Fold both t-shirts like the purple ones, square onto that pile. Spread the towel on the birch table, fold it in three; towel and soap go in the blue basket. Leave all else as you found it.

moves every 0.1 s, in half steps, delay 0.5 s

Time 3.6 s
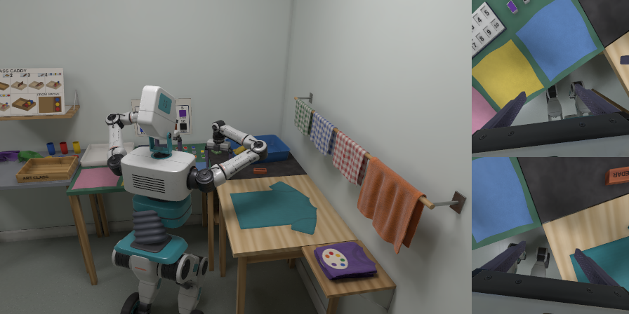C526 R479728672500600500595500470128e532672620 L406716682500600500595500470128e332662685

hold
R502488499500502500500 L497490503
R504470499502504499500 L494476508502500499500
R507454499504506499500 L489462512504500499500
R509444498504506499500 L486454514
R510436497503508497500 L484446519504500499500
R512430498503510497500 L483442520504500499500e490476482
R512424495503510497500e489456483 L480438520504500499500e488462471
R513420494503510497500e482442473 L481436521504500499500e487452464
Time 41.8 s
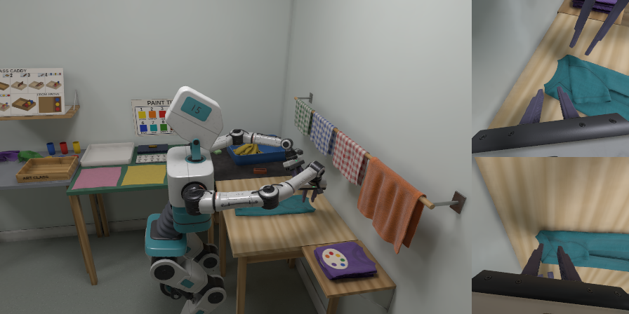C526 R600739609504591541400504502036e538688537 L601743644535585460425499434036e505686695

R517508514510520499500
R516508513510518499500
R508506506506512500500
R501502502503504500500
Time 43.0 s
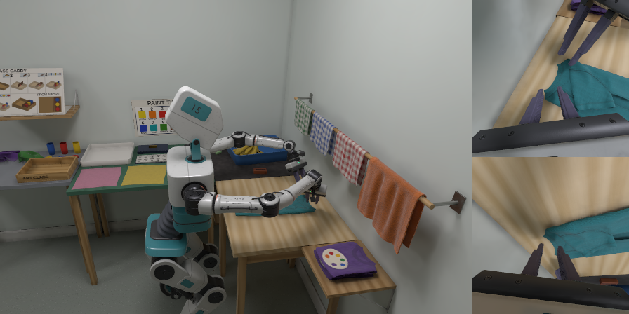C526 R607744614519584551406500534036e538694531 L604744641535584458424500436036e508688691

R495524497 L497524500
R499518498500500500503 L497520500500500500497
R500510500500500500497 L500510500
L500504500500500500496
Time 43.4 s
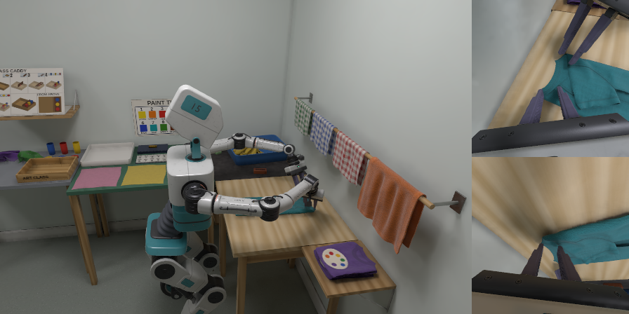C526 R605750613521584550408500538036e538696527 L603750641533584457420500439036e508691691

L500504500500500500508
R500504500498500501496 L501504502500500500503
hold
R502504499499500498503
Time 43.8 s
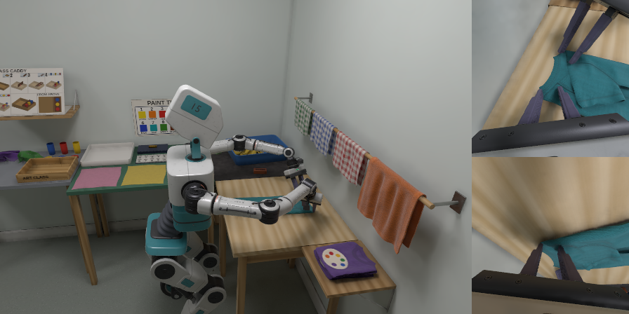C526 R605754612522584550408500540039e537698524 L602755641532584456419500441039e508694691

hold
hold
hold
hold
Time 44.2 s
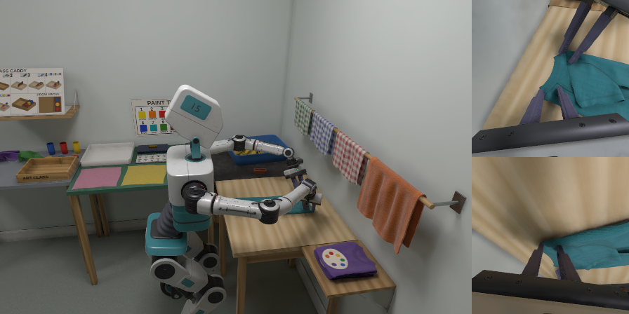C526 R604754612522584550409500540035e537698525 L602755641532584456419500441036e508694691

hold
R500506500498500501494 L500502500502500499494
hold
R500504500
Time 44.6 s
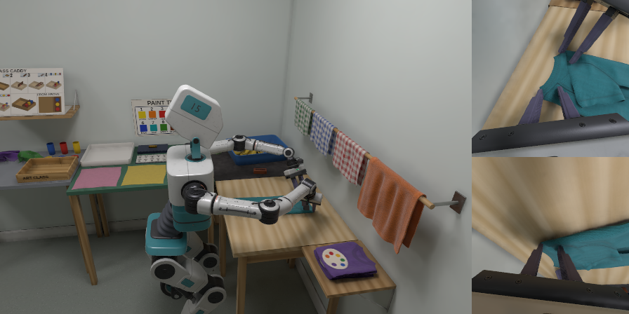C526 R605754612523584550409500541038e537698524 L602755641532584456419500441038e508694691

hold
R500504500500500500495 L500504500501500502495
R498504501 L499504498
R497504503500500500496 L496502498500500500495
R496504501 L496502498
R496504501497498500494 L496504498500500500496
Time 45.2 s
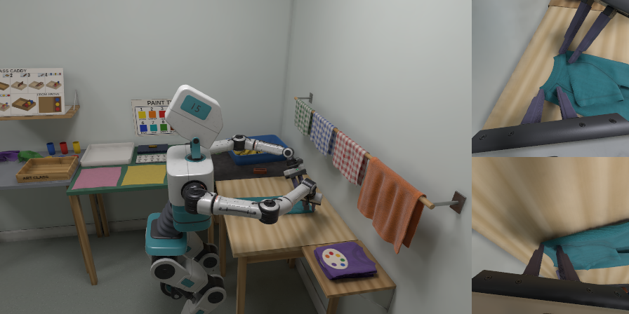C526 R604754612522584550409500541032e537698525 L602755641533584456419500441033e508694692

R494504502 L495504497
R494506502500500500496 L496502498501500502495
R494504502 L496504495
R496504501498500501496 L496504495500500500496
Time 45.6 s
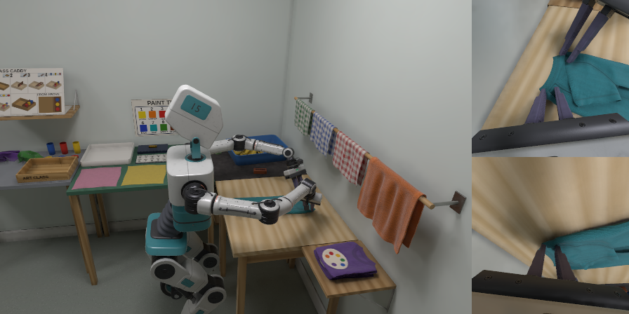C526 R604754612522583550409500541023e537698524 L602755640532584456419500441023e508694692

R494506502 L495502497
R494506502498500501497 L496502498500500500497
R493504501 L495502497
R494504500
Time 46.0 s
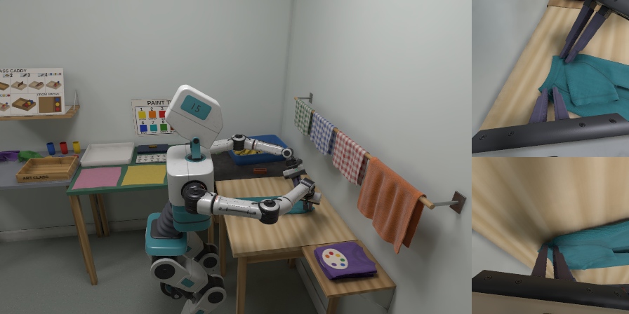C526 R603754613522584550408500540014e537698524 L601755640532584456419500441014e508694693

hold
hold
hold
R498506501
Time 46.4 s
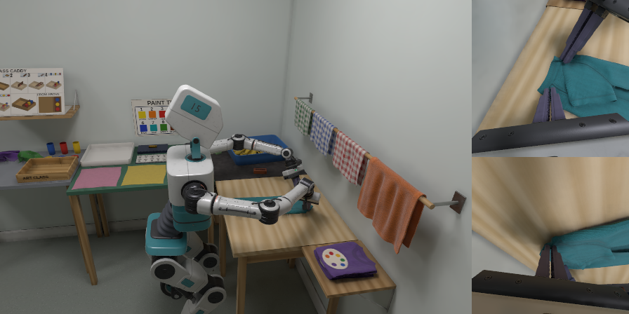C526 R602754613522584550409500540005e537697524 L600755639533584456419500441005e507693694

L499504498
hold
hold
hold
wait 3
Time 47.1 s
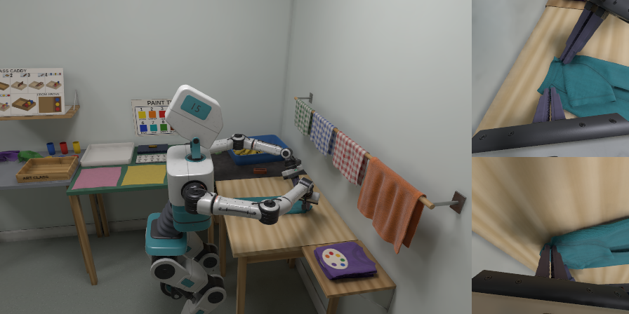C526 R601754614522584550409500540004e537697523 L599755639533584456419500441005e507693694

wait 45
R493490501500496500500 L496490498501504502500
R487476500497492500500 L492476499501508502500
R489468499497492500495 L490466498502508499500
R486466499499492498500 L489466499502508499500
R485466497499492498500 L485466497503510500500
R483464499497490500500 L482464497503510500500
R479464500497490500500 L479464497502510499500
